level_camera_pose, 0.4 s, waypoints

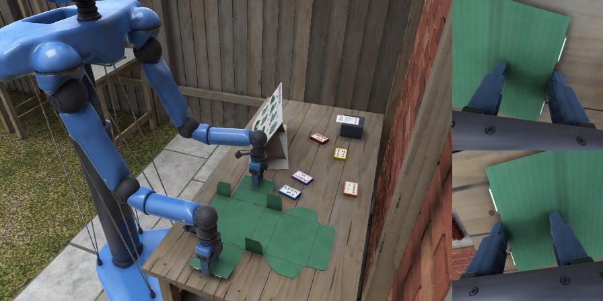R -96 1027 793, 0 100 -2, 41 2 91, 53. L 101 1027 1240, 1 100 1, 40 -1 92, 53. Base. Camera 1057, -2 57 82, 100 4 0
R476757448500600498541502591053 L525757560501600501540499592053 B500500500

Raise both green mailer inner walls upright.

R478753453490597477540525588050 L523754556510597523539475589050
